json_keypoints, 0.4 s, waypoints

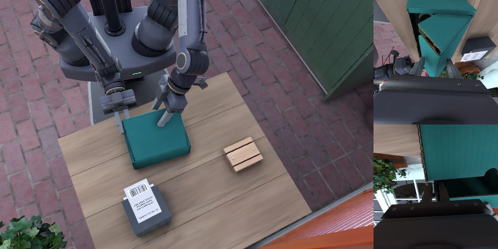R 480 3 111, 98 13 -14, -13 99 1, 16. L 472 113 167, 21 -47 -86, 98 14 17, 56. Base. Camera 901 82 1073, -39 11 -92, 19 98 4
{"right": {"points": [362.1, -12.8, 128.0, 482.3, -15.1, 111.3, 477.6, 20.5, 111.6]}, "left": {"points": [446.9, 169.3, 269.6, 509.5, 117.7, 173.3, 435.1, 107.4, 160.6]}, "base": [0.0, 0.0, 0.000]}

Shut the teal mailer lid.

{"right": {"points": [349.8, -13.1, 130.5, 470.0, -15.5, 113.7, 465.3, 20.3, 114.0]}, "left": {"points": [447.6, 169.3, 268.1, 509.9, 118.0, 171.6, 436.3, 107.6, 159.0]}, "base": [0.0, -0.1, 0.000]}
